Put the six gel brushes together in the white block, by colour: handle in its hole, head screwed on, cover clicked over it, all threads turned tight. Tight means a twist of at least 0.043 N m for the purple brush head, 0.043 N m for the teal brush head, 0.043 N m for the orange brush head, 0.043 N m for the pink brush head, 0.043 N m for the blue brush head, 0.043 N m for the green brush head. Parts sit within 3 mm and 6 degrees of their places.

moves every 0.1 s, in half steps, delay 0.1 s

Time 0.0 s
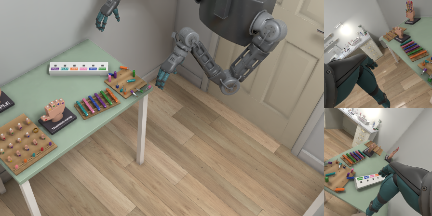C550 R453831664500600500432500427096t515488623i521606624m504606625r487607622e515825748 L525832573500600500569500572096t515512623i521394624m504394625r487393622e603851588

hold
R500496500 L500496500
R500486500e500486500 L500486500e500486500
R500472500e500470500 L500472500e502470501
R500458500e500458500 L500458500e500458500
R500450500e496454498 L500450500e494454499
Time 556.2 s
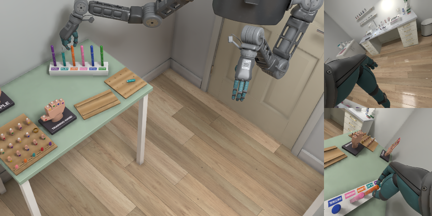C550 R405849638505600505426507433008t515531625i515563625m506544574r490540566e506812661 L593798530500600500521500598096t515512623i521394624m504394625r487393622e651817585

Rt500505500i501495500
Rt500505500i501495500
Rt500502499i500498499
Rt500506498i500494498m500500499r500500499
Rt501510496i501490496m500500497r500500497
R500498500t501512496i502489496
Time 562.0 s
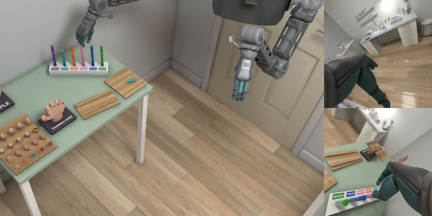C550 R427839634488598513448504415010t515529624i515565625m507543574r490540566e517796700 L593799530500600500521500598096t515512623i521394624m504394625r487393622e651818585

R597508479505466518500e583530515
R597512479503466519500e576504527
R595520483503464519500e568480539
R594524485503464519500
R595532483501466518500
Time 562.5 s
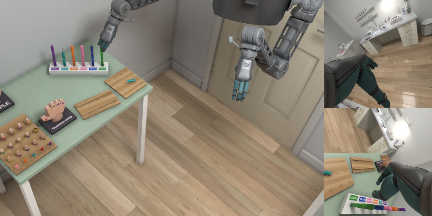C550 R451842629467594510476502403010t515529624i515565625m507543574r490540566e537797707 L593799530500600500521500598096t515512623i521394624m504394625r487393622e651818585

R598538482499466517500
R594548485499466517500
R592558486498466519500
R585572485497466516500
R578582486496470514500
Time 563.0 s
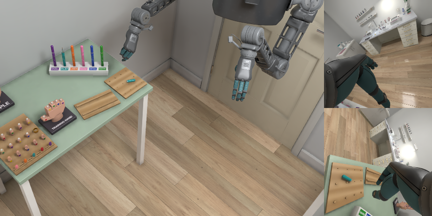C550 R472851624452588499503501400010t515529624i515565625m507543574r490540566e555792713 L593799530500600500521500598096t515512623i521394624m504394625r487393622e651818585

R561588490495476511500e497488507
R544588493496482509500e479496502
R528572497498488505500e468500499
R514552497499492502500
R504528500500496500500
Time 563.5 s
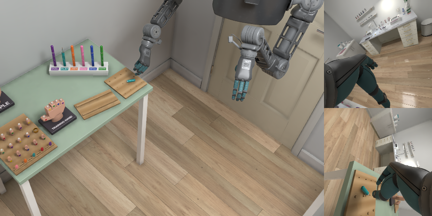C550 R489873621444581484526499403010t515529624i515565625m507543574r490540566e554790715 L594799530500600500521500598096t515512623i521394624m504394625r487393622e651818585

hold
R500500500
hold
hold
hold
R493512497
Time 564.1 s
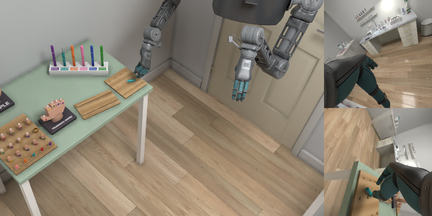C550 R490877621444581483527499404010t515529624i515565625m507543574r490540566e551790715 L593799530500600500521500598096t515512623i521394624m504394625r487393622e651818585

R487526494
R483532495
R486530496
R492528499
R496524498
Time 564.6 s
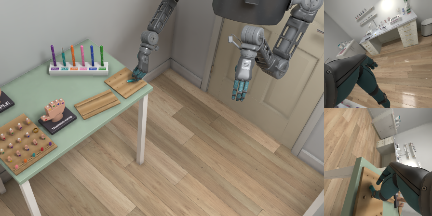C550 R486883620444581483527499404010t515529624i515565625m507543574r490540566e545792713 L593799531500600500521500598096t515512623i521394624m504394625r487393622e651818585

R500518500
R500512500
hold
R500502500
hold
hold
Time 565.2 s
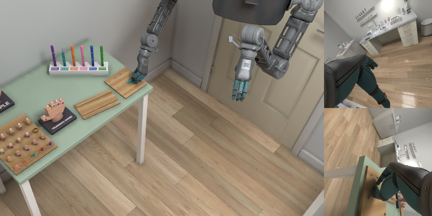C550 R486887620444581483527499404010t514529624i515565625m507543574r490540566e542793712 L593799530500600500521500598096t515512623i521394624m504394625r487393622e651818585

Rt501505500i501495500
hold
Ri501494500
Rt501505500i501493500
Rt500505500i501493500
Rt500505500i501492499
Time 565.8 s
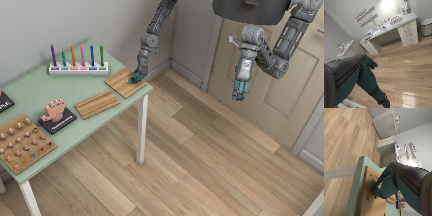C550 R486887619444581483527499404003t515534625i515562627m507543574r490540566e542792712 L593799530500600500521500598096t515512623i521394624m504394625r487393622e651818585

Rt500501499i501494498
Rt501507497i502488496m500500499r500500499
Rt502514495i503483494m500500497r500500497
Rt502519493i503480492
R501500503t502518494i503481493m500500497r500500497
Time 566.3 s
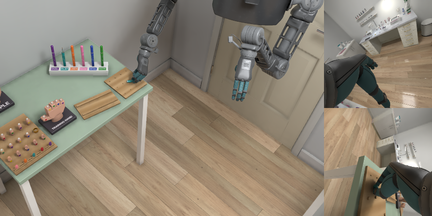C550 R486887619444581483527499404000t515536624i516559626m507543572r490540564e541792712 L593799530500600500521500598096t515512623i521394624m504394625r487393622e651818585

R501488503t502517494m500500497r500500497
R501474503m500500497e533502504
R499454502t502514495i503485494m500500497r500500497e542498508
R498444499t502509497i502490497m500500497r500501497e539492511
R498448499t501508498i501492498m500500497e526488509
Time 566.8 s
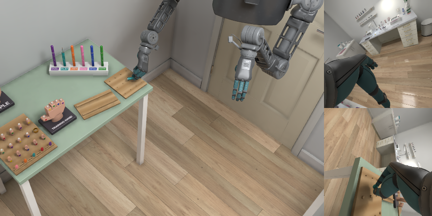C550 R486880620444581483527499404000t515536624i516558626m507544568r490541560e547792713 L594799530500600500521500598096t515512623i521394624m504394625r487393622e651818585

R498462499m500500497r500501498e516490507
R500480500i501491497r500501498e509494504
Rm500501498e504498502
hold
R500500500
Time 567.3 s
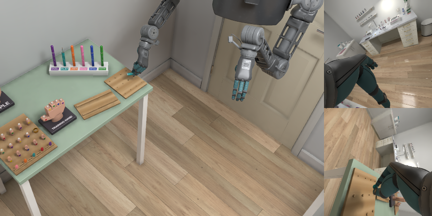C550 R486873620444581483527499404001t515535625i516558626m507544564r490542556e551790715 L593799530500600500521500598096t515512623i521394624m504394625r487393622e651818585

R498496499500502500500
R494476499501504498500
R487452501501510494500t501508498i501493498r500500501
R472428503503516488500m500500501
R460416506504524482500t501507498
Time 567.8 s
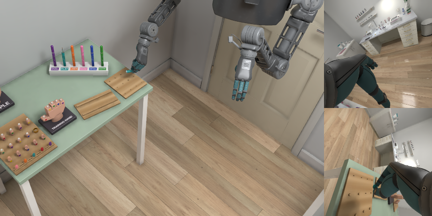C550 R484867620446583486522499403001t515535625i516558626m507545564r490542557e554791714 L593799530500600500521500598096t515512623i521394624m504394625r487393622e651818585

R451420507503528477500r500500501
R447432507502530475500
R447446507500530476500i501493498m500500501
R447452507498530475500
R446460509498530475500
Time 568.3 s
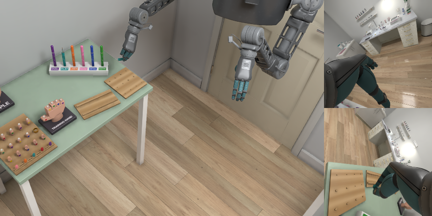C550 R473849623462593500498499400001t515535625i516558626m507545565r490542558e551794712 L593799530500600500521500598096t515512623i521394624m504394625r487393622e651818585

R444466508497530477500
R446470509495530476500e466536468
R447474512495530476500e471542461
R447476512493532477500
R445478511492530479500
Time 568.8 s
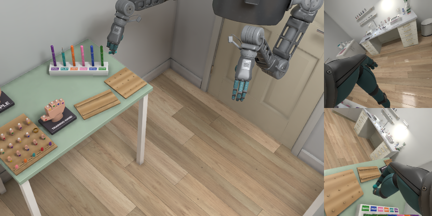C550 R459841625485599503471498404001t515535625i516559626m507545566r490542558e541801706 L594799530500600500521500598096t515512623i521394624m504394625r487393622e651818585

R444482513492530479500
R447484512490530478500
R446486513487530479500
R446488513487530481500
R446490513487530481500
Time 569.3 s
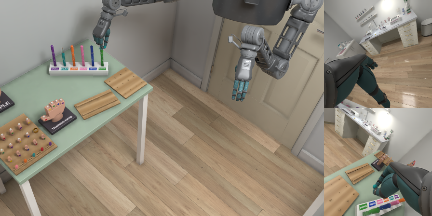C550 R446836628505600495446498416001t515535625i516559626m507545566r490542558e530803700 L593799530500600500521500598096t515512623i521394624m504394625r487393622e651818585

R447490512486530483500
R448492514483530484500
R448494514483530484500
R448496514483530484500
R448496514482530486500
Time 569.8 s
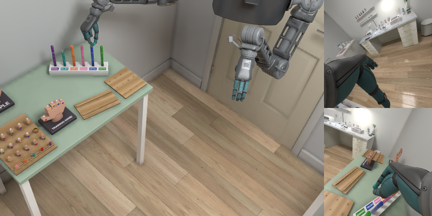C550 R433834631517596478425498434001t515535625i516559626m507545566r490542558e523805695 L594799531500600500521500598096t515512623i521394624m504394625r487393622e651818585

R450498515480532487500
R452500516479532489500
R452502516479530489500
R450500515478530490500
R450502515477530492500
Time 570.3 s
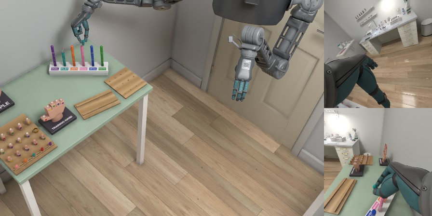C550 R420833634520587455410498457001t515535625i516559626m507545566r490542558e518806689 L593799530500600500521500598096t515512623i521394624m504394625r487393622e651818585

R452504514479530493500
R452506514479530493500
R452506514476530494500
R455508513476530496500
R455510513477532498500
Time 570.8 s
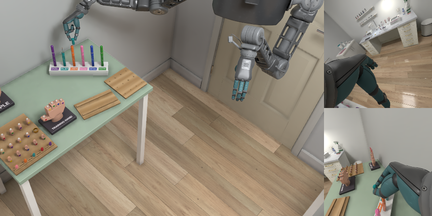C550 R407834637511574434402499483001t515535625i516559626m507545566r490542558e515809683 L593799530500600500521500598096t515512623i521394624m504394625r487393622e651818585

R455512513477532498500
R456516511476530500500
R460518511478528501500
R467520510482526501500
R481520505488516501500
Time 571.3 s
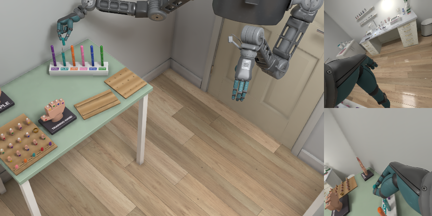C550 R395837639492559420400499509001t515535625i516559626m507545566r490542558e513812675 L593799530500600500521500598096t515512623i521394624m504394625r487393622e651818585

R493516501
R497510501
hold
R500500500
hold
hold
